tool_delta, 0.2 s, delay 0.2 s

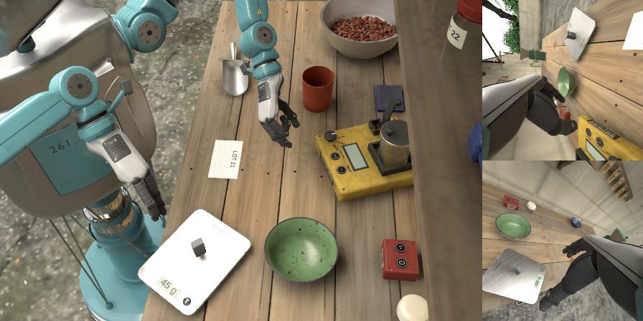R -242 721 517, 0 100 0, 61 0 -79, 96, tips 15 -12 123, 21 106 124, 4 106 125. L 45 845 749, 57 80 -20, 34 -1 94, 30, tips 15 -16 124, 15 -77 126, 7 -44 74. Camera 999, -6 78 62, 100 8 0

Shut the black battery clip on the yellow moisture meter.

R500500500500500500500 L452587527482498478501t500500500i500500500m500500500
